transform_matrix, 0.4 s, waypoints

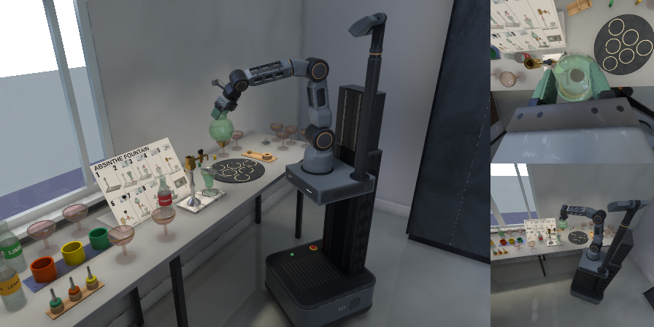R 501 -152 409, 34 -46 -82, -80 -59 0, 54. Base. Camera 974 1255 811, -36 -84 -40, -92 40 -2
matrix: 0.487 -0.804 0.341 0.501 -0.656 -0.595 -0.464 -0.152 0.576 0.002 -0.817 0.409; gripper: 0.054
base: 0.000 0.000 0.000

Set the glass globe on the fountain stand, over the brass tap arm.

matrix: 0.623 -0.644 0.445 0.611 -0.527 -0.765 -0.370 -0.079 0.578 -0.004 -0.816 0.450; gripper: 0.045
